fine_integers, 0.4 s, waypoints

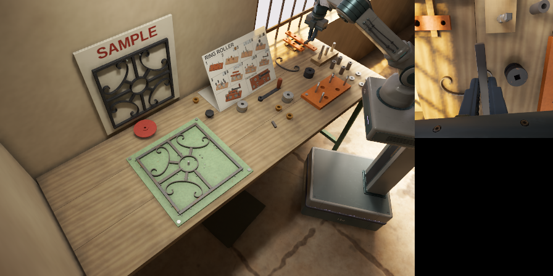R 457 -367 183, 0 0 -100, -83 56 0, 11. Base. Camera 663 1174 1134, 15 -60 -79, -97 -24 0
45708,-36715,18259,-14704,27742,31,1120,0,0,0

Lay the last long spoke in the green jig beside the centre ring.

45658,-36650,18403,-14707,27738,-12,20,-6167,-535,1815
